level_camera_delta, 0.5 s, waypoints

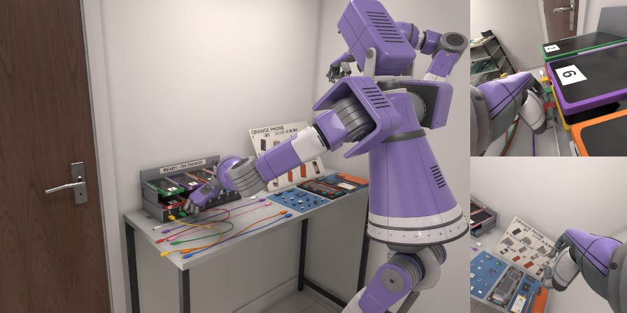R 433 97 1486, 0 100 0, -63 0 77, 11, tips 17 28 106, 17 66 108, 6 43 74, -10 40 66. L -150 559 1205, -26 92 29, 72 -2 70, 4, tips 21 -32 107, 19 -58 109, 7 -45 63, -11 -43 55. Base. Camera 1428, 0 27 96, 100 -1 0

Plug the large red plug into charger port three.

R499500500500500500501t500500499i500500500m500500500r500500501 L494500507500495500496t503478487i504520487m500500500r500500500 B500500500
